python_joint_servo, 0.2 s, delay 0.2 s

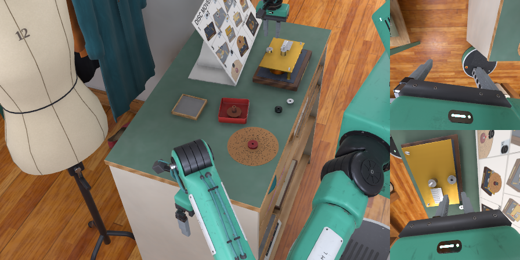R joints 118 52 -122 97 -74 80 115, 604 -341 131, -1 0 -100, 97 24 -1, 31. L joints -51 84 79 125 104 -115 33, 347 488 224, 0 0 -100, 0 -100 0, 110. Torso joints 608. Base. Camera -75 965 1209, 44 -52 -73, -82 -57 -9
right.servo_j([2.061, 0.905, -2.124, 1.685, -1.285, 1.393, 2.000])
right.gripper.move(0.031)
left.servo_j([-0.884, 1.464, 1.386, 2.183, 1.817, -2.014, 0.568])
left.gripper.move(0.110)
torso.move(0.608)
base.move(0.000, 0.000, 0.000)

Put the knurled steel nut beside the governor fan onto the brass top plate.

right.servo_j([1.981, 0.962, -2.075, 1.576, -1.335, 1.419, 0.922])
